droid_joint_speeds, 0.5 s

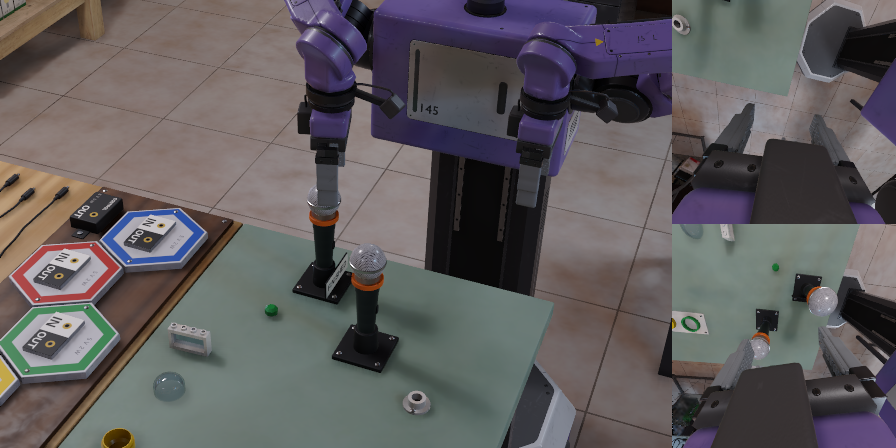R joints 156 18 40 101 -5 -87 142, 451 -103 264, 0 0 -100, -96 -29 0, 94. L joints 155 55 58 138 -19 -100 13, 300 159 232, 0 -1 -100, -100 -4 0, 80. Torso joints 663. Camera 1642 399 1118, -75 -31 -59, -39 92 0

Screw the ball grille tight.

[0.00, 0.01, 0.00, 0.01, 0.00, 0.00, 0.00, 0.00, 0.00, 0.00, 0.00, 0.00, 0.00, 0.00, 0.00, 0.14, 0.000]
